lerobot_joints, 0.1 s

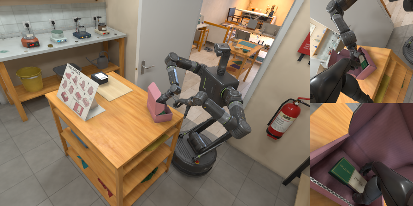R joints 114 11 -117 101 65 -76 91, 518 -33 887, 1 -24 -97, 100 -1 1, 63, tips 15 7 124, 24 85 125, 7 85 125, -10 39 64, -22 39 59. L joints 89 61 -61 109 109 -75 -45, 451 198 1022, 26 -2 -97, -1 100 -2, 96, tips 15 12 123, 21 -105 124, 4 -106 125, -12 -107 122, -28 -103 103. Torso joints 232. Base. Camera 1031 1009 1807, -33 -73 -60, -94 33 11
{"right_j1.pos": 114.5, "right_j2.pos": 11.4, "right_j3.pos": -117.2, "right_j4.pos": 100.6, "right_j5.pos": 64.7, "right_j6.pos": -76.5, "right_j7.pos": 91.4, "right_grip.pos": 66, "right_thumb_x.pos": 14.6, "right_thumb_y.pos": 7.3, "right_thumb_z.pos": 124.5, "right_index_x.pos": 23.6, "right_index_y.pos": 85.4, "right_index_z.pos": 125.2, "right_middle_x.pos": 6.6, "right_middle_y.pos": 85.4, "right_middle_z.pos": 124.9, "right_ring_x.pos": -9.6, "right_ring_y.pos": 39.2, "right_ring_z.pos": 64.4, "right_little_x.pos": -21.6, "right_little_y.pos": 39.1, "right_little_z.pos": 59.4, "left_j1.pos": 88.9, "left_j2.pos": 60.8, "left_j3.pos": -61.3, "left_j4.pos": 109.5, "left_j5.pos": 109.4, "left_j6.pos": -74.7, "left_j7.pos": -44.8, "left_grip.pos": 100, "left_thumb_x.pos": 14.8, "left_thumb_y.pos": 12.3, "left_thumb_z.pos": 122.9, "left_index_x.pos": 20.6, "left_index_y.pos": -105.5, "left_index_z.pos": 124.3, "left_middle_x.pos": 3.6, "left_middle_y.pos": -105.8, "left_middle_z.pos": 125.2, "left_ring_x.pos": -12.5, "left_ring_y.pos": -106.9, "left_ring_z.pos": 121.8, "left_little_x.pos": -28.1, "left_little_y.pos": -103.1, "left_little_z.pos": 103.0, "t1.pos": 231.7, "forward.pos": 0.0, "left.pos": 0.0, "turn_left.pos": 0.0}

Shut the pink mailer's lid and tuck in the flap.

{"right_j1.pos": 115.0, "right_j2.pos": 11.6, "right_j3.pos": -116.7, "right_j4.pos": 100.7, "right_j5.pos": 65.3, "right_j6.pos": -76.7, "right_j7.pos": 90.9, "right_grip.pos": 66, "right_thumb_x.pos": 14.8, "right_thumb_y.pos": 7.7, "right_thumb_z.pos": 124.5, "right_index_x.pos": 23.5, "right_index_y.pos": 85.1, "right_index_z.pos": 125.2, "right_middle_x.pos": 6.6, "right_middle_y.pos": 85.5, "right_middle_z.pos": 124.8, "right_ring_x.pos": -9.6, "right_ring_y.pos": 40.2, "right_ring_z.pos": 65.9, "right_little_x.pos": -21.5, "right_little_y.pos": 39.1, "right_little_z.pos": 59.8, "left_j1.pos": 88.9, "left_j2.pos": 60.8, "left_j3.pos": -61.3, "left_j4.pos": 109.5, "left_j5.pos": 109.4, "left_j6.pos": -74.7, "left_j7.pos": -44.8, "left_grip.pos": 100, "left_thumb_x.pos": 14.8, "left_thumb_y.pos": 12.7, "left_thumb_z.pos": 122.5, "left_index_x.pos": 20.6, "left_index_y.pos": -105.9, "left_index_z.pos": 124.1, "left_middle_x.pos": 3.6, "left_middle_y.pos": -105.8, "left_middle_z.pos": 125.2, "left_ring_x.pos": -12.4, "left_ring_y.pos": -107.2, "left_ring_z.pos": 121.9, "left_little_x.pos": -28.0, "left_little_y.pos": -104.0, "left_little_z.pos": 102.7, "t1.pos": 231.7, "forward.pos": 0.0, "left.pos": 0.0, "turn_left.pos": 0.0}
